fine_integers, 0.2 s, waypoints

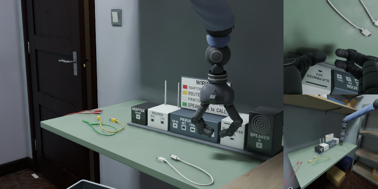R 800 -480 81, 5 2 -100, -48 88 -1, 21, tips 0 -23 160, 15 20 160, -15 21 160. Base. Camera -68 -1240 474, 58 78 -22, 80 -60 0
80021,-47952,8148,-7717,29920,34,2053,0,-2259,15994,1517,2016,16030,-1517,2073,16021,0,0,0

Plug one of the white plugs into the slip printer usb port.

76549,-46579,7702,-12383,28525,115,2751,0,-2625,15942,1517,2434,16001,-1517,2359,16043,-28,10,-4
